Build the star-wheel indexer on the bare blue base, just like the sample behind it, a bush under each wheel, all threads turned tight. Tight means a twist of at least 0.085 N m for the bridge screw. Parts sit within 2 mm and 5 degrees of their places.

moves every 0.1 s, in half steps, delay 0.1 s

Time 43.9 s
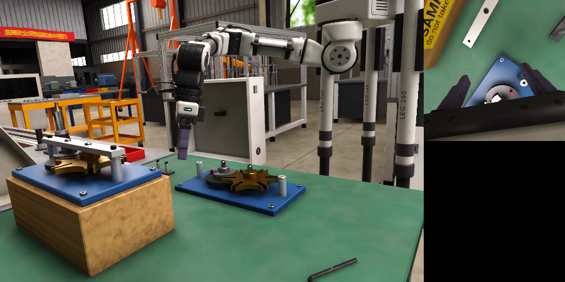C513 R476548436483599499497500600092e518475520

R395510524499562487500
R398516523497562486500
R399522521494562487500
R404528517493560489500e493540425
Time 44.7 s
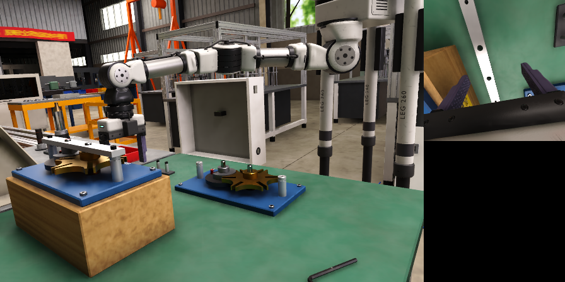C513 R444557443501600500563500577092e515490497

hold
R500500500
R500502500500500500496
R501514498
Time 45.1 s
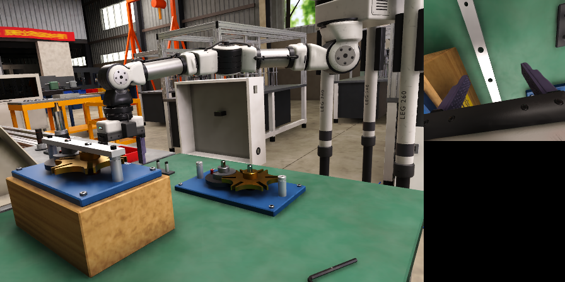C513 R444557443500600500564500577092e515490497

R504530498
R505540496
R504544498499498502500
R504542498
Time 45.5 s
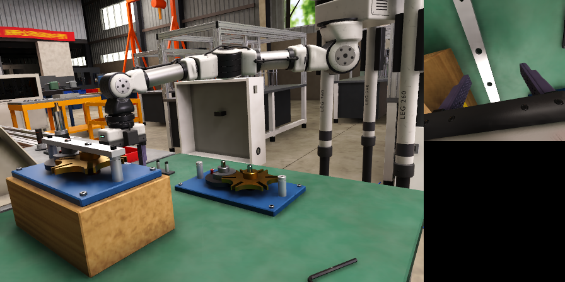C513 R445565442500600500563500577088e515494497

R501538498
R501532498
R500528500
R499516502
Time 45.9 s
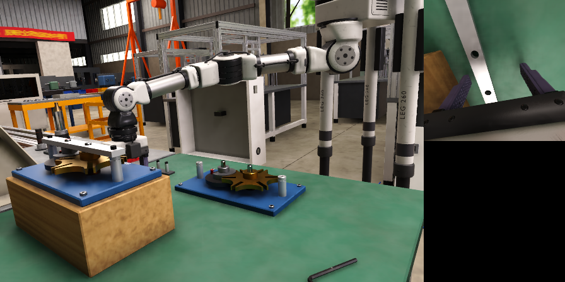C513 R445572442500600500563500578088e515498497

R500506500
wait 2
R500500500500500500460
R500500500500500500460
R500500500500500500460
hold
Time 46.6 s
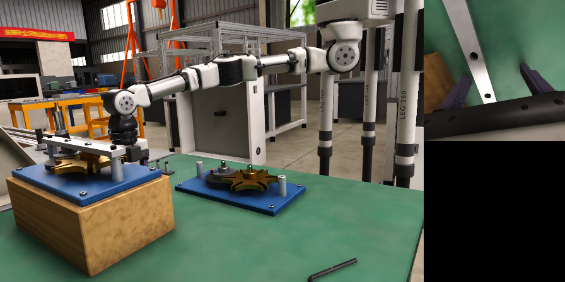C513 R445573442500600500563501578088e515498497

hold
R500500500500500500460
R500500500501500498460
R500500500501500498460
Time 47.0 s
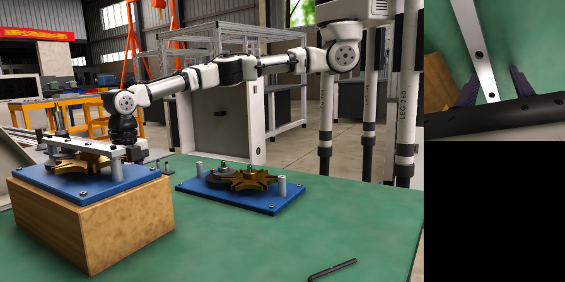C513 R445573442500600500563500578040e515498496

R500502500500500500468
hold
R503488499e500484507
R507466500
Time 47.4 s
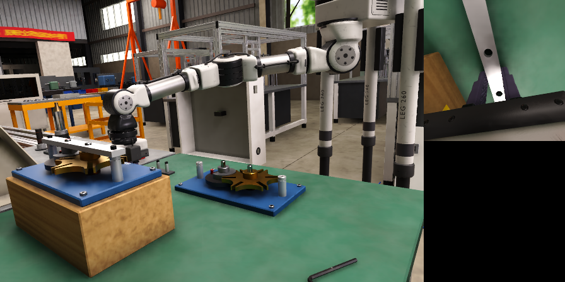C513 R445572442500600500563500578026e515498497

R524440496
R553426491
R578430488e502440565
R596442487e505444563
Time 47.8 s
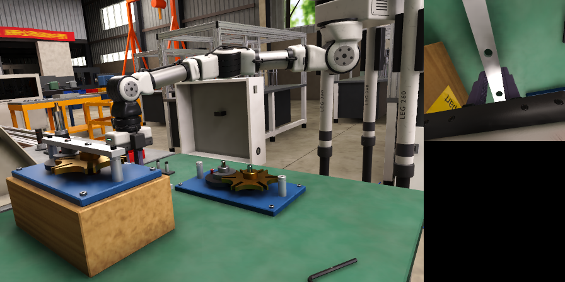C513 R452560440499600500563501578026e515487507

R604456485e507452552
R607464485e508460543
R608470483e510466537
R611474482e510470530
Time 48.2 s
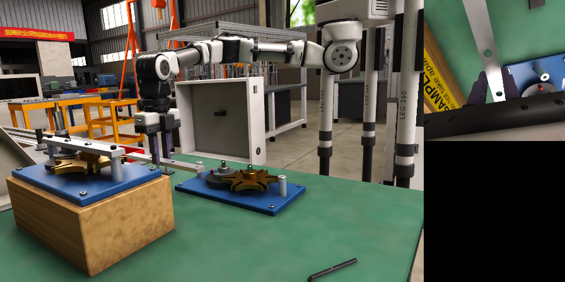C513 R474552438499600500563500578026e517478517

R611480482e509472523
R611486482e509470513
R612494481e506478506
R612500481e503486502
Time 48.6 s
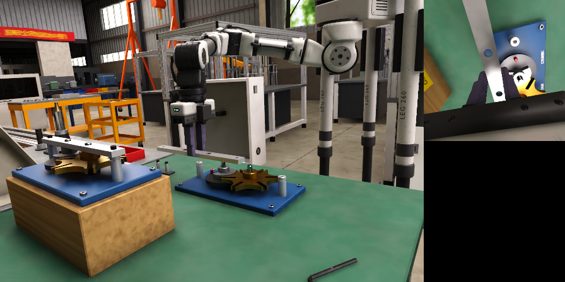C513 R497548434499600500563500578026e519472521

R595510484e500494496
R567520488e498500492
R538520493e498502492
R515512498
